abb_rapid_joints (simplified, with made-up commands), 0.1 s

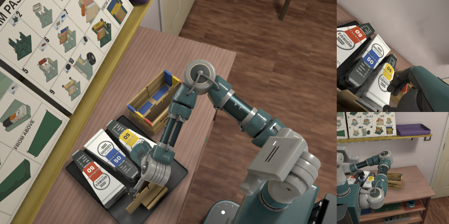R joints 103 15 -106 114 66 -101 106, 471 6 178, -5 -28 -96, 97 -24 2, 25, tips 15 27 125, 23 67 126, 6 67 126, -10 40 66, -21 39 60. Torso joints 688. Base. Camera 175 280 1317, 25 -38 -89, -87 -49 -4
MoveAbsJ [102.7,15.1,-106.1,114.0,65.5,-101.2,106.0], v10, fine, tool0;
g_MoveTo 25.0;
Set_thumb [15.3,26.8,124.7];
Set_index [23.4,66.8,126.1];
Set_middle [6.2,66.7,125.5];
Set_ring [-9.7,40.4,65.9];
Set_little [-21.0,38.9,59.5];
Set_torso [688.0];
Set_base [0.0,0.0,0.0];

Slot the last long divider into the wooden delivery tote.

MoveAbsJ [101.7,6.2,-103.9,108.9,68.9,-103.5,108.9], v400, fine, tool0;
Set_thumb [15.5,26.8,124.7];
Set_middle [6.2,66.8,125.5];
Set_ring [-9.7,40.8,65.7];
Set_little [-20.7,38.8,59.6];
Set_base [-0.2,0.0,0.0];
